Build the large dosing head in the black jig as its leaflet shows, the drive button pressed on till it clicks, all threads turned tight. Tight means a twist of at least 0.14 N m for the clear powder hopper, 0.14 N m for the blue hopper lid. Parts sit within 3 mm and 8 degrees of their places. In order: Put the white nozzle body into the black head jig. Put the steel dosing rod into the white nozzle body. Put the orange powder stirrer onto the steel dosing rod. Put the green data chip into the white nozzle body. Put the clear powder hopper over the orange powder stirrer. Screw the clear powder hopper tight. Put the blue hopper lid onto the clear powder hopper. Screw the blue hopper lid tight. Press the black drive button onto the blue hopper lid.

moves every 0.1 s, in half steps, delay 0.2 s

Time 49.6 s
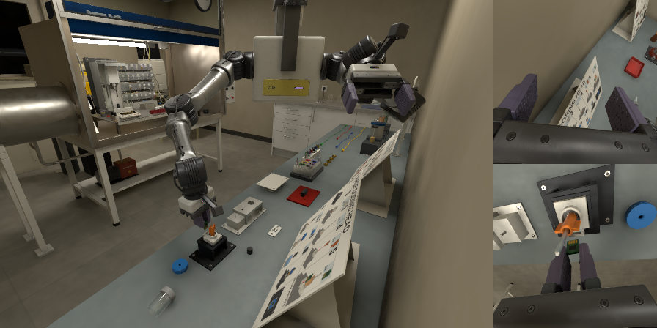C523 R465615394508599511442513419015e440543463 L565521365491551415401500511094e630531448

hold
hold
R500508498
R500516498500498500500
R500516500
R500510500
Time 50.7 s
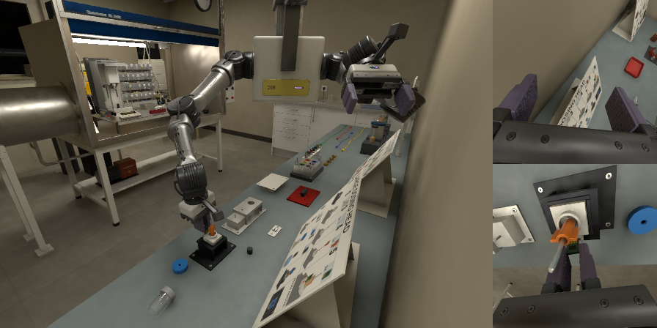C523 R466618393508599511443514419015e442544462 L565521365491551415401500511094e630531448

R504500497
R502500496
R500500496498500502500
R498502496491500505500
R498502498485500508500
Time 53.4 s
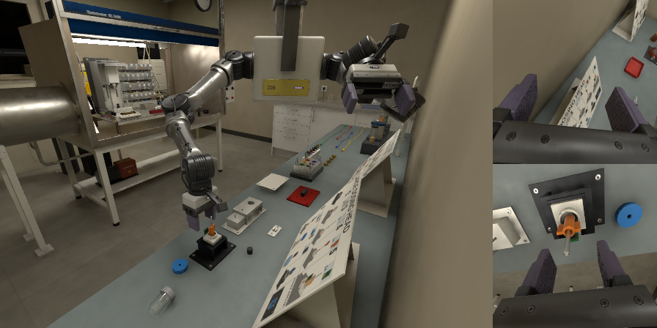C523 R466613394500600500443499418057e435542465 L565521365491551415401500511094e630531448

hold
hold
hold
B502499500
B508495500
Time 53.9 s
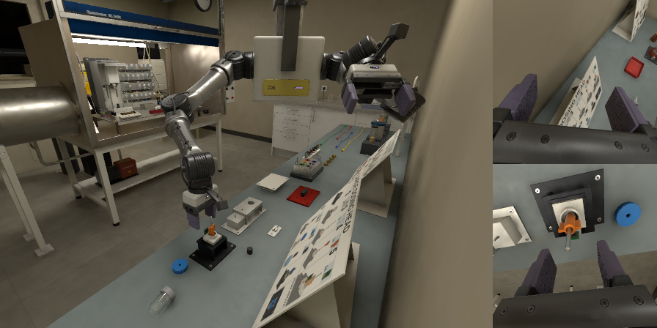C523 R466613394500600500443500418057e435542465 L565521365491551415401500511094e630531448

B517489500
B526482500
B535476500
B542472500
B547468501
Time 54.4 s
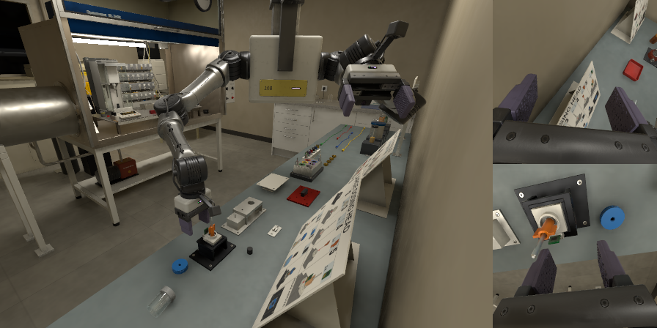C523 R459613384500600500443500418057e428542455 L558521355491551415401500511094e623531437

B551465501
B555463500
B556462500
B555462501
B553463501
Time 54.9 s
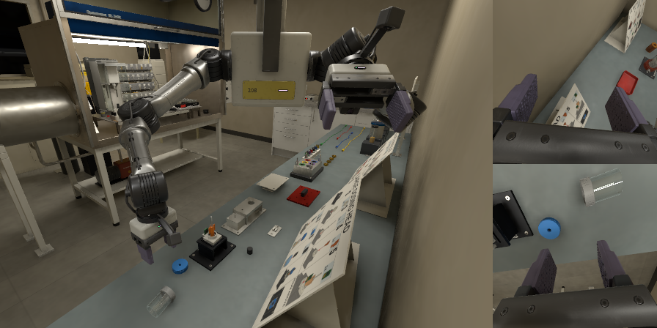C523 R440613355500600500443500418057e409542427 L539521326491551415401500511094e604531410

B550466500
B546469500
B540473500
B532478501
B524483500
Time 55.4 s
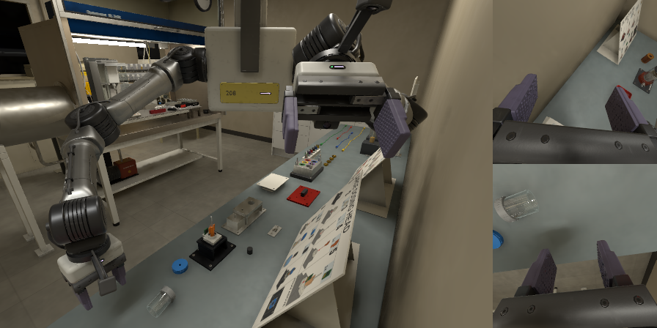C523 R422612329500600500443500418057e391542401 L521521300491551415401500511094e586531384

B516489500
hold
hold
hold
hold
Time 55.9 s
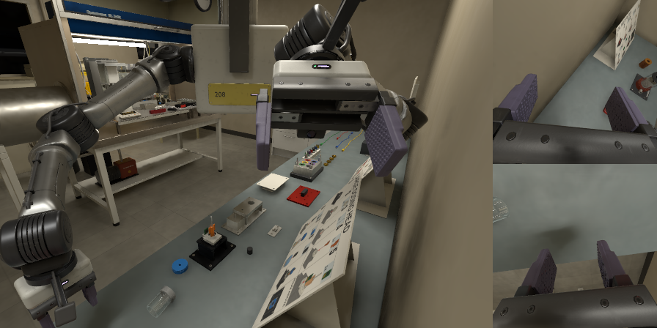C523 R417613322500600500443500418057e386542394 L516521293491551415401500511094e580531377

hold
hold
hold
R530508516495464489500
R561514530492426481500
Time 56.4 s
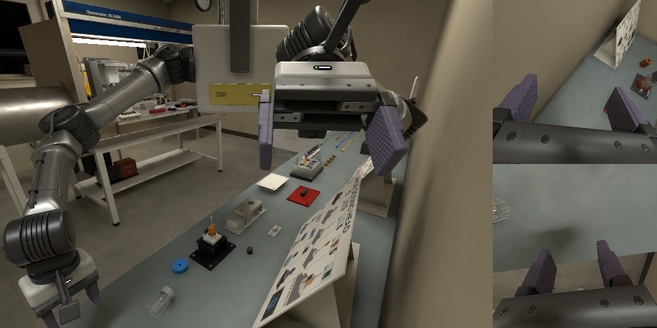C523 R417613322500600500443500418057e386542394 L516521294491551415401500511094e581531377

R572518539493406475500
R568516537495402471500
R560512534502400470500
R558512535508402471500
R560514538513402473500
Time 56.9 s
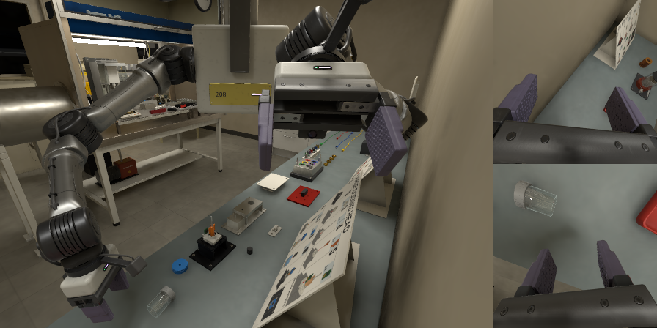C523 R434617331522597505521500402057e385546397 L516521294491551415401500511094e581531377

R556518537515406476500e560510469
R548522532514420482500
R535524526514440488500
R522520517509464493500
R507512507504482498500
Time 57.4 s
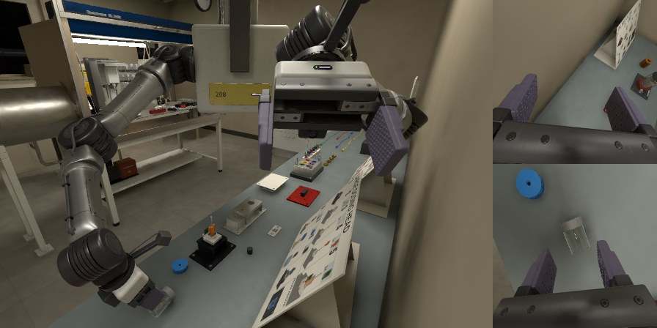C523 R447622340525589537583500445057e400550390 L516521294491551415401500511094e581531377

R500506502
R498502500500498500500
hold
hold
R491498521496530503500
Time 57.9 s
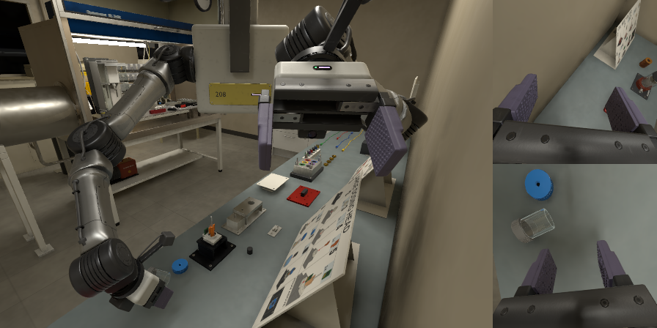C523 R448624341523588541588500452057e404551389 L516521294491551415401500511094e581531377

R483494542491560509500
R474494551489574511500
R478492546488580513500e406492563
R481494544492582513500
R478498546494580513500
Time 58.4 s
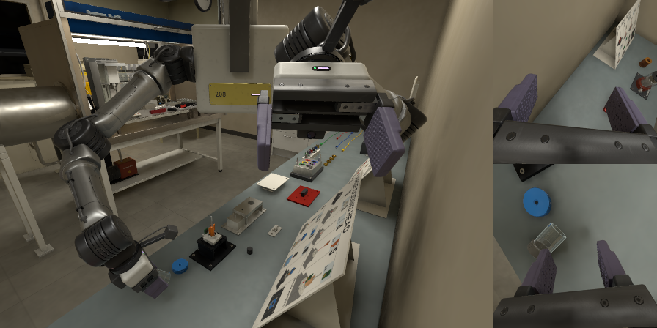C523 R444622350531593520554500416057e383551402 L516521294491551415401500511094e581531377

R479506542497570512500
R484512532499552510500
R492512517499530506500
R497510506500514504500
R498506502502506502500
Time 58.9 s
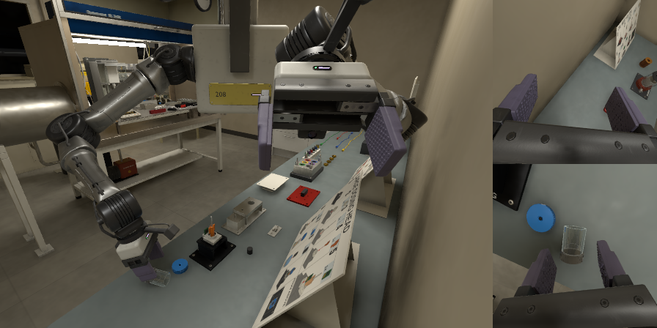C523 R440624360526596500502500400057e372551413 L516521294491551415401500511094e581531377

hold
hold
R494494469499500494500
R488490436499500488500
R482486413500500484500
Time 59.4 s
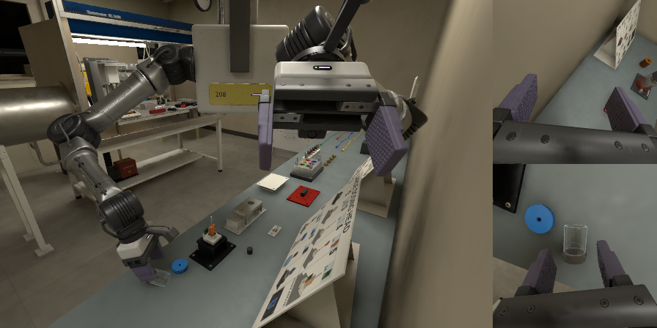C523 R439624358527596500499500400057e373551413 L516521294491551415401500511094e581531377

R481486405498500480500
R481488405498500480500
R482494413500500482500
R486502432500500486500
R491510457499502492500
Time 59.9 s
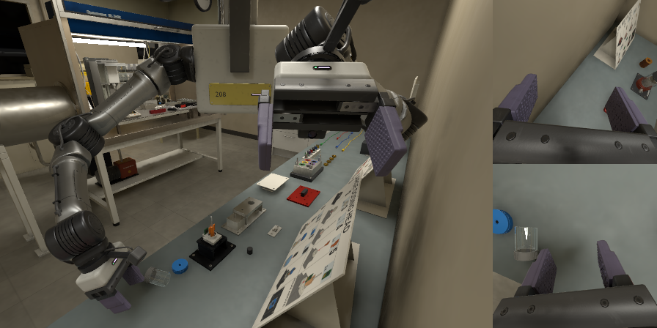C523 R434621334543590500499500400057e382552404 L516521294491551415401500511094e581531377

R494512479
R499508492498500498500
hold
R500502500500500500500
hold
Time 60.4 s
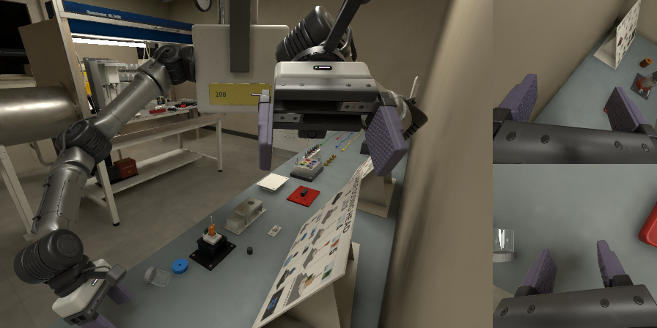C523 R433623327548588499499500400057e387553400 L516521294491551415401500511094e581531377

hold
R509498527502504520500
R518498555503510541500e463474508
R520498567504512553500
R518496567505514559500
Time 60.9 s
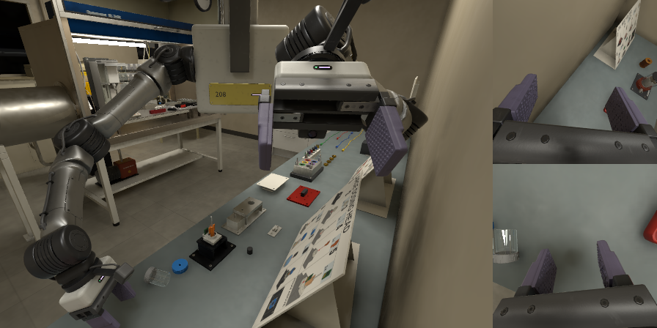C523 R435623333534594499495501400057e384551401 L516521294491551415401500511094e581531377

R519492563505514561500
R517492560507514561500
R518494565511514562500
R520496565511514560500
R517504557510510548500
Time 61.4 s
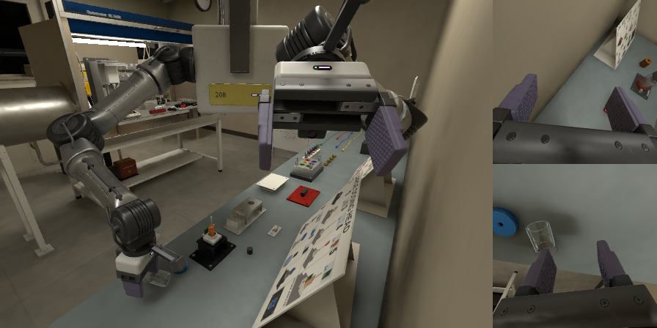C523 R439621350480598504482500402057e388548396 L516521294491551415401500511094e580531377

R513510542508508533500
R505510523506504519500
R503508510503502508500
hold
hold
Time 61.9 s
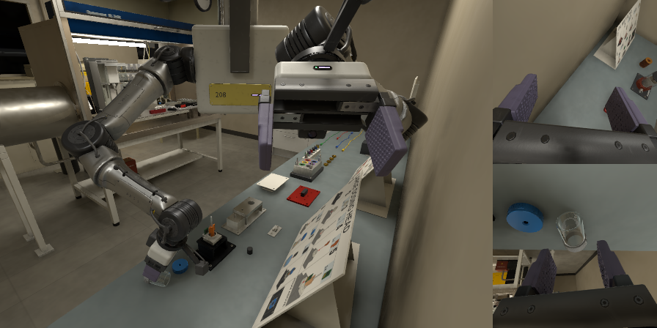C523 R442623360455589511476500403057e397552393 L516521294491551415401500511094e580531377

hold
R500500500500500500487
hold
hold
hold
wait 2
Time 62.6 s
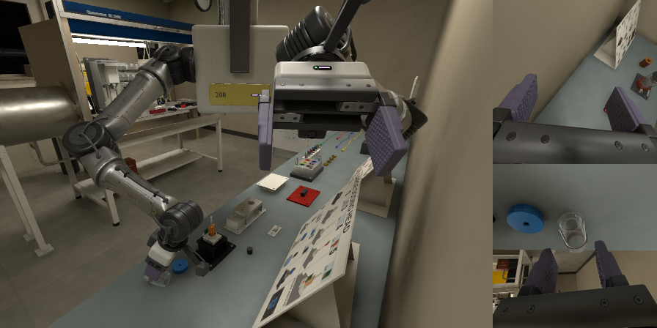C523 R442623360455588511476500403044e398552393 L516521294491551415401500511094e581531377

R500504500
R500518498
R500534498
R500542500
R500540500
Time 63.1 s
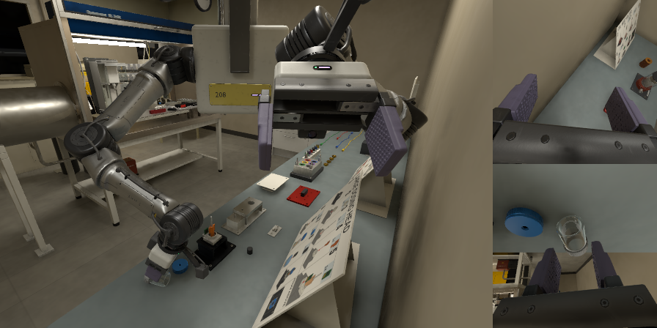C523 R442627359455588511476500403044e399554393 L516521294491551415401500511094e580531377

R500532500
R500524500
hold
R500504500
R500500500
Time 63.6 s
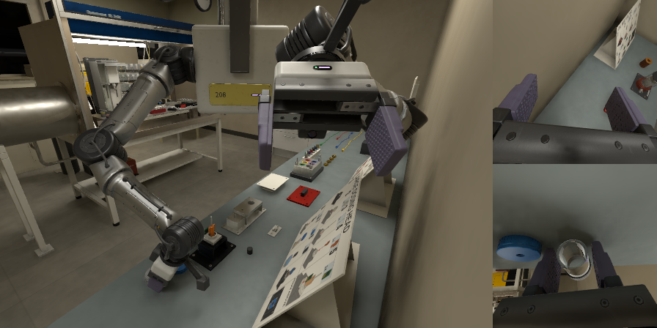C523 R442635360455588511476500403044e402557394 L516521294491551415401500511094e580531377

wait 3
R500500500500500502460
R500500500500500502460
R500500500500500500460
hold
hold
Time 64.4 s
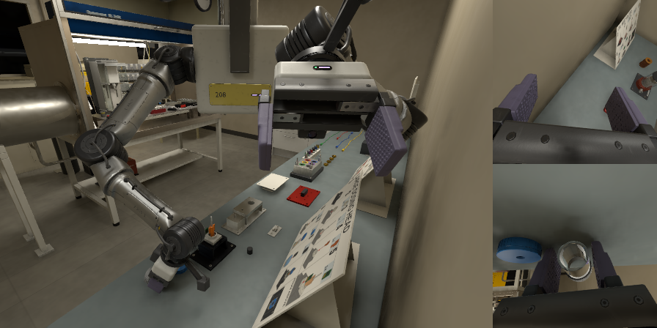C523 R442635360454588511476499403044e402557394 L516521294491551415401500511094e581531377

R500500500500500500464
hold
hold
R502482500500494496500
R504448500498484486500e460466495
R510424501497470471500
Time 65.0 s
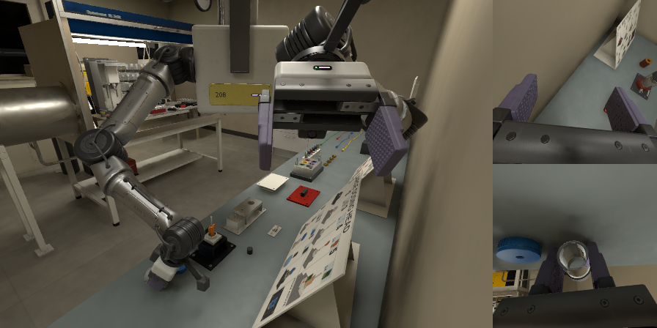C523 R442635360454588511477500403034e401557394 L516521294491551415401500511094e580531377

R519422506497454457500
R532432516502444448500
R537442525507440444500
R541448527513438443500
R543452529521438446500
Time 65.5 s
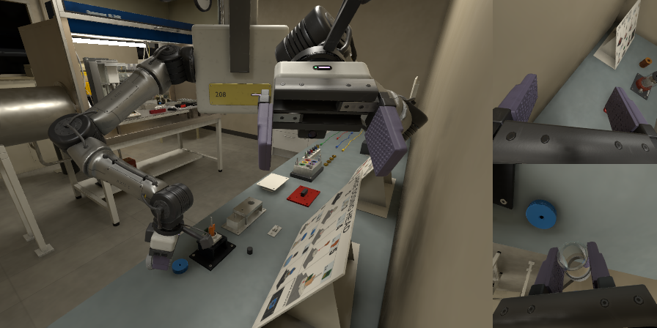C523 R448616362486599499515501401034e383545398 L516521294491551415401500511094e581531377

R544454534526438449500
R544456536530438451500
R542460539536440454500
R539462541541440461500
R539460543544442467500
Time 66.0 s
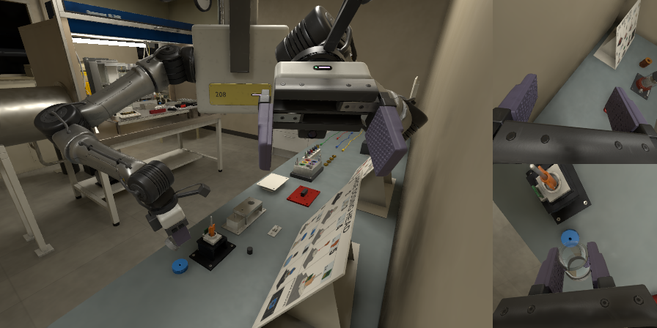C523 R459604371527593525567501426034e378542400 L516521294491551415401500511094e581531377

R537460543546442473500
R537460543547444478500
R539462545549444482500
R535474543546450489500
R530496536537460494500e574514473
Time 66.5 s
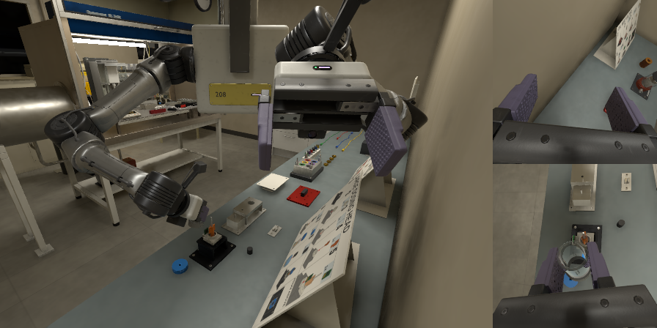C523 R469593383522564574596501471034e394547392 L516521294491551415401500511094e581531377

R519510525525472497500e555502477
R507510511512486499500e530494484
R500506502504494500500e513494492
hold
R500502500
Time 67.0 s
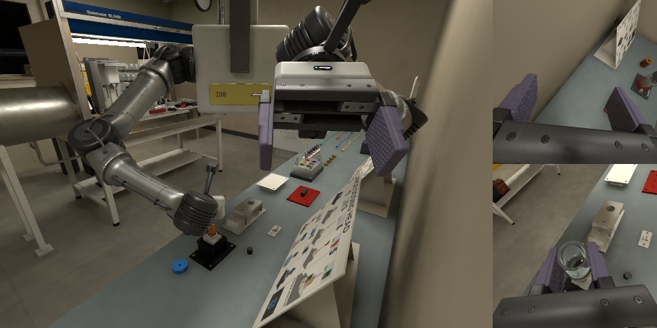C523 R474593390502543590600500498034e406548387 L516521294491551415401500511094e581531377

hold
hold
R500508500
R498520502
R498534502
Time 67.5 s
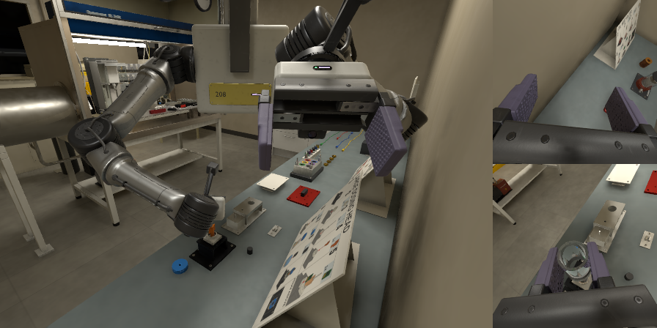C523 R474594389501543590600500499034e407549387 L516521294491551415401500511094e581531377

R500544500
R500544500
R500540500
R500540500
R500540500e516512502
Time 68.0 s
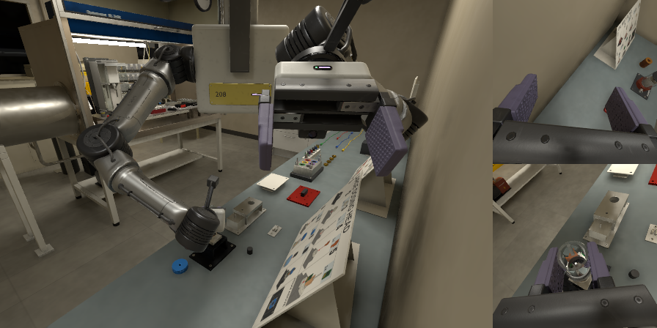C523 R474604390501542591600500499034e410553389 L516521294491551415401500511094e581531377

R500532500
R500522500
R500516500
R500512500
R500506500
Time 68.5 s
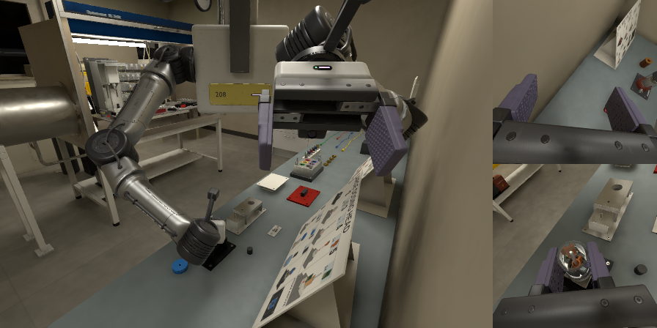C523 R474612390501543590600500499034e413556389 L516521294491551415401500511094e580531377

hold
hold
hold
R500504500500502502514
hold
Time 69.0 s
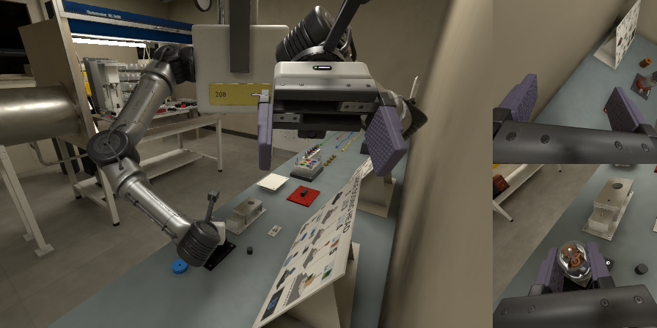C523 R474612390501542591600500499034e413556389 L516521294491551415401500511094e581531377

hold
hold
hold
hold
R500500500492494499500
R498502502470480496500
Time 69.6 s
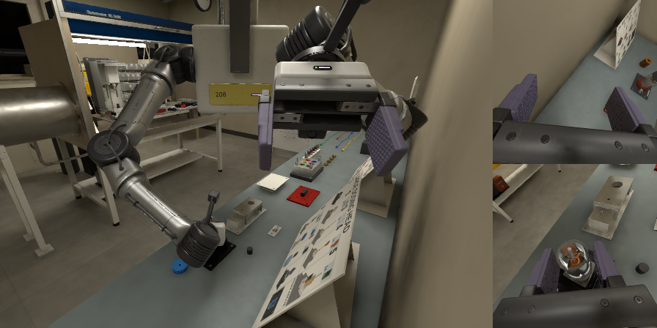C523 R474613390501542591600501498048e413557390 L516521294491551415401500511094e581531377

R498504500450466496500
R498504498440462493500e482460480
R498504496441460487500
R498502496442460483500
R500500498444460479500
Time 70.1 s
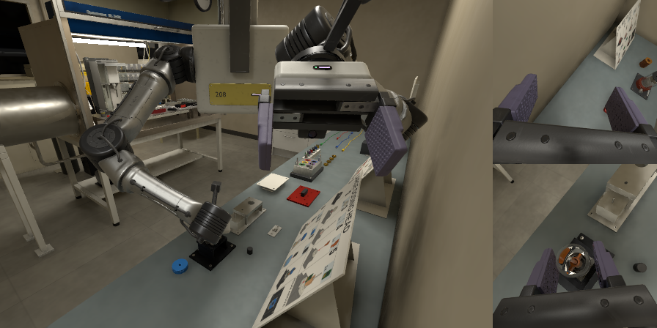C523 R474614390484573567597500523048e409549386 L516521294491551415401500511094e581531377

R500498496445462475500
R500498496447462471500
R501498494450462468500
R502498496457464469500
R502498498478472481500
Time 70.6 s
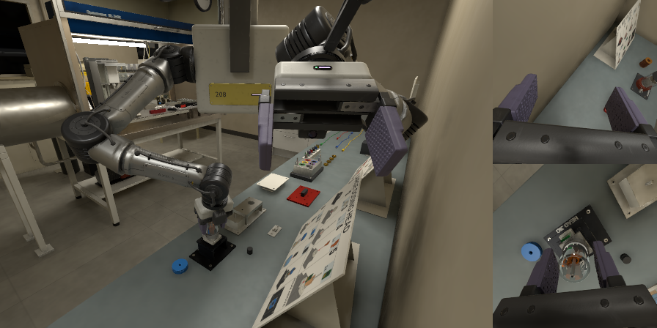C523 R474613389489598516582500557048e400543387 L516521294491551415401500511094e581531377

R500500498493482493500
R500500498
hold
hold
hold
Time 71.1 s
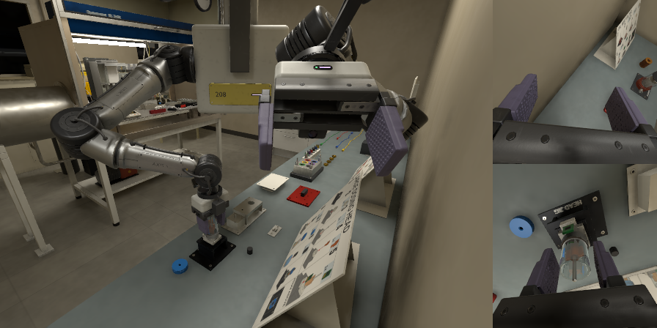C523 R474613388500600500571500571048e396542388 L516521294491551415401500511094e581531377

R500500500500500500460
R500500500500500500460
R500500500500500500460
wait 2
R500500500500500500460
hold
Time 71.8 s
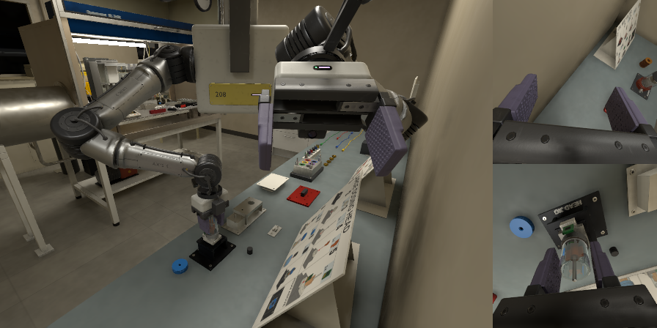C523 R474613388500600500571500571035e396542388 L516521294491551415401500511094e581531377

hold
R500500500500512500500
R500502500500552500500
R500502500500590500500
R500502500500604500500
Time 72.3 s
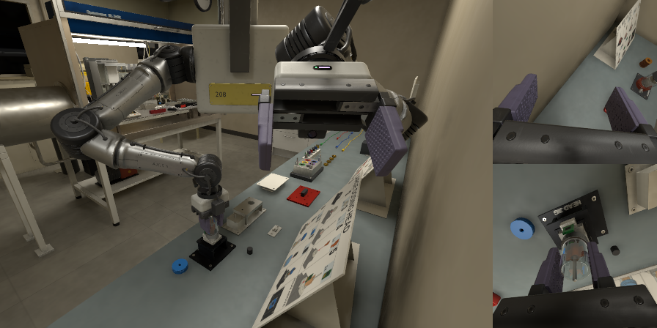C523 R474613388500600500581500558034e395544389 L516521294491551415401500511094e581531377

R502502500500606500500
R500502500500606500500
R500502500500606500500
R500502500500608500500
R500502500500608500500
